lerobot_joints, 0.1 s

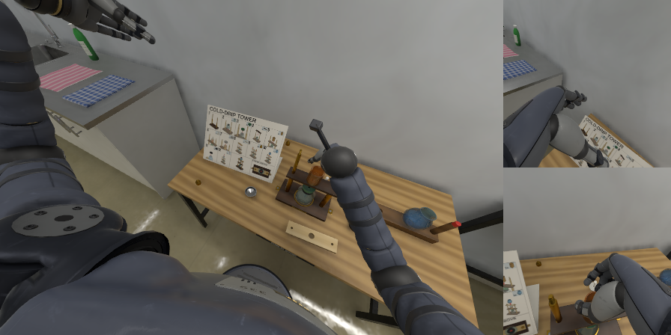R joints 32 12 -40 114 -3 -97 87, 560 -51 994, 30 39 -87, 80 -60 1, 16, tips 15 25 125, 15 68 125, 6 43 74, -10 40 66, -22 39 60. L joints 43 68 14 117 66 -98 86, 479 422 1334, 59 -49 -64, -64 -77 0, 96, tips 15 12 123, 21 -106 124, 4 -106 125, -13 -107 122, -28 -104 102. Torso joints 750. Base. Camera 119 26 1452, 56 21 -80, 35 -94 0
{"right_j1.pos": 32.0, "right_j2.pos": 11.8, "right_j3.pos": -40.0, "right_j4.pos": 113.6, "right_j5.pos": -2.6, "right_j6.pos": -97.2, "right_j7.pos": 87.1, "right_grip.pos": 16, "right_thumb_x.pos": 14.9, "right_thumb_y.pos": 25.2, "right_thumb_z.pos": 124.7, "right_index_x.pos": 15.3, "right_index_y.pos": 68.3, "right_index_z.pos": 125.3, "right_middle_x.pos": 6.4, "right_middle_y.pos": 43.5, "right_middle_z.pos": 74.1, "right_ring_x.pos": -9.9, "right_ring_y.pos": 40.0, "right_ring_z.pos": 66.1, "right_little_x.pos": -21.6, "right_little_y.pos": 39.2, "right_little_z.pos": 59.9, "left_j1.pos": 43.1, "left_j2.pos": 68.2, "left_j3.pos": 14.4, "left_j4.pos": 117.3, "left_j5.pos": 66.5, "left_j6.pos": -98.3, "left_j7.pos": 85.5, "left_grip.pos": 100, "left_thumb_x.pos": 15.0, "left_thumb_y.pos": 12.0, "left_thumb_z.pos": 123.1, "left_index_x.pos": 21.1, "left_index_y.pos": -105.7, "left_index_z.pos": 124.2, "left_middle_x.pos": 4.0, "left_middle_y.pos": -106.2, "left_middle_z.pos": 125.3, "left_ring_x.pos": -12.6, "left_ring_y.pos": -106.9, "left_ring_z.pos": 121.5, "left_little_x.pos": -28.2, "left_little_y.pos": -104.4, "left_little_z.pos": 102.2, "t1.pos": 749.7, "forward.pos": 0.0, "left.pos": 0.0, "turn_left.pos": 0.0}

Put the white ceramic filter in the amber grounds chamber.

{"right_j1.pos": 35.4, "right_j2.pos": 15.0, "right_j3.pos": -38.1, "right_j4.pos": 108.7, "right_j5.pos": 6.8, "right_j6.pos": -91.6, "right_j7.pos": 78.3, "right_grip.pos": 17, "right_thumb_x.pos": 14.7, "right_thumb_y.pos": 25.3, "right_thumb_z.pos": 124.8, "right_index_x.pos": 15.0, "right_index_y.pos": 68.8, "right_index_z.pos": 125.3, "right_middle_x.pos": 5.5, "right_middle_y.pos": 43.5, "right_middle_z.pos": 74.2, "right_ring_x.pos": -10.0, "right_ring_y.pos": 40.0, "right_ring_z.pos": 66.2, "right_little_x.pos": -20.9, "right_little_y.pos": 39.5, "right_little_z.pos": 59.7, "left_j1.pos": 43.2, "left_j2.pos": 68.3, "left_j3.pos": 14.3, "left_j4.pos": 117.2, "left_j5.pos": 66.6, "left_j6.pos": -98.3, "left_j7.pos": 85.5, "left_grip.pos": 100, "left_thumb_x.pos": 15.0, "left_thumb_y.pos": 12.0, "left_thumb_z.pos": 123.1, "left_index_x.pos": 21.1, "left_index_y.pos": -105.6, "left_index_z.pos": 124.2, "left_middle_x.pos": 4.0, "left_middle_y.pos": -106.2, "left_middle_z.pos": 125.3, "left_ring_x.pos": -12.6, "left_ring_y.pos": -106.9, "left_ring_z.pos": 121.5, "left_little_x.pos": -28.2, "left_little_y.pos": -104.4, "left_little_z.pos": 102.2, "t1.pos": 749.1, "forward.pos": 0.1, "left.pos": 0.0, "turn_left.pos": 0.0}
